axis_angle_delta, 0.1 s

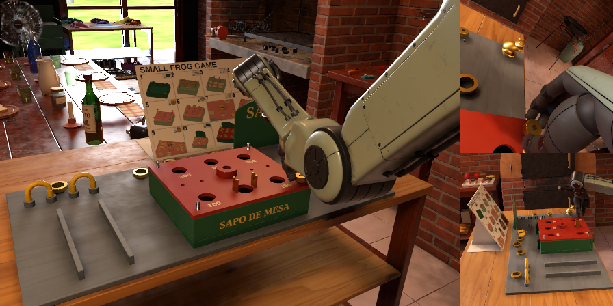R 677 -98 113, 1 -1 -100, -20 -98 1, 19, tips 19 36 148, 30 75 149, 7 74 149, -13 51 67. Base. Camera -85 308 522, 88 -27 -39, -28 -96 3

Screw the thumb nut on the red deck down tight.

position: 0.0 -0.1 0.1; rotation: 0.03 0.20 0.98 2.6; gripper: 0.5; thumb: 0.1 0.3 0.0; index: 0.0 -0.1 0.0; middle: 0.0 -0.1 0.0; ring: 0.0 0.0 0.0
base: 0.0 0.0 0.0
